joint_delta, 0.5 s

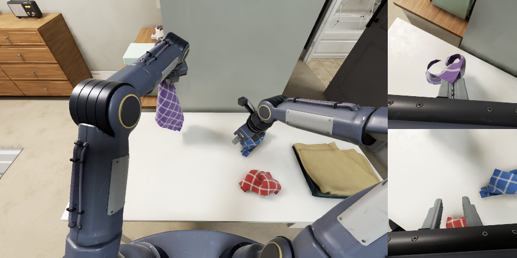R joints 26 23 36 109 -33 42 -13, 480 -176 1030, 26 23 -94, 64 -77 -1, 33. L joints -30 50 -19 52 -28 61 48, 694 103 1148, 49 21 -85, 39 -92 0, 2. Torso joints 566. Base. Head 0 49. Camera 52 -1 1577, 66 0 -75, 0 -100 0

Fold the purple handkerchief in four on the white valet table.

L491459496665488393522498
